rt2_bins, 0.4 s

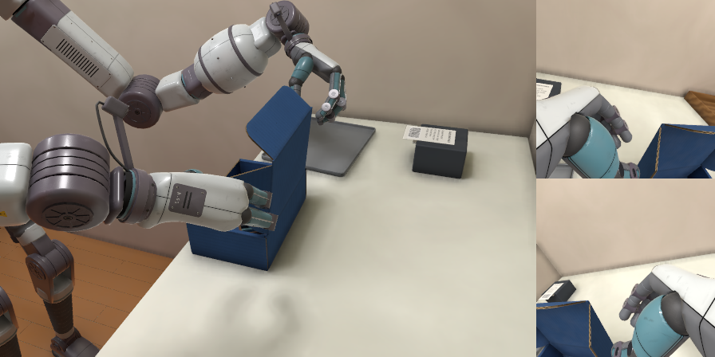R 852 59 988, -19 75 -64, 98 21 -5, 34, tips 22 30 153, 30 85 155, 6 85 154. L 783 405 987, 12 -76 -64, -98 -21 7, 33, tips 21 -31 153, 30 -84 155, 6 -84 154. Base. Camera 1195 -364 1370, -48 70 -53, 84 54 -5

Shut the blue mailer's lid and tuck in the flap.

0 126 169 129 126 135 126 183 128 128 128 128 128 128 128 128 128 141 92 128 127 133 127 183 128 128 128 128 128 128 128 128 128 128 128 128
